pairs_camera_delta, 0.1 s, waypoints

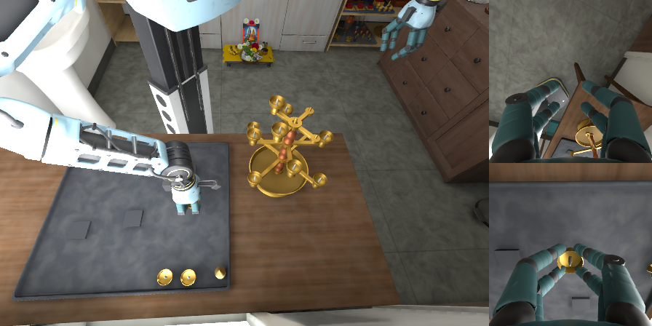R -153 113 654, -4 52 85, 5 85 -52, 10, tips 19 -14 131, 19 12 131, -19 14 130, -19 -15 131. L 469 -353 699, -5 53 85, 41 79 -46, 32, tips 19 24 131, 19 -24 131, -19 -24 131, -19 24 131. Base. Camera 686, 5 -52 -85

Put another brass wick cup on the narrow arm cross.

R: position x=+76 y=-29 z=-75 rotation rx=+0.1 ry=+0.0 rz=+0.0 grip=-10 thumb thumb_x=+0 thumb_y=+7 thumb_z=-3 index index_x=+0 index_y=-13 index_z=-5 middle middle_x=+0 middle_y=-11 middle_z=-4 ring ring_x=+0 ring_y=+12 ring_z=-5 | L: position x=+0 y=+0 z=+0 grip=+1 index index_x=+0 index_y=-1 index_z=+0 middle middle_x=+0 middle_y=+0 middle_z=+0 ring ring_x=+0 ring_y=+1 ring_z=+0 | base forward=+0 left=+0 turn_left=+0.0
